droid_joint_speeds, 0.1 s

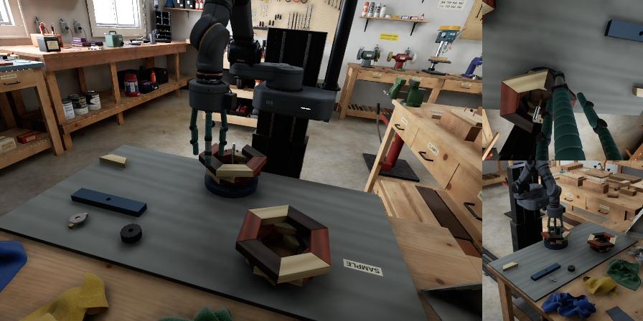R joints 69 -74 33 108 -11 45 -62, 474 -114 133, 0 1 -100, 82 -58 0, 68. Torso joints 851. Base. Camera 1058 161 459, -85 -26 -47, -33 94 8

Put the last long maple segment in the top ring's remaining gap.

[0.15, 0.32, -0.03, -0.09, -0.05, 0.13, -0.82, 0.47, 0.000, 0.000, 0.000, 0.00]
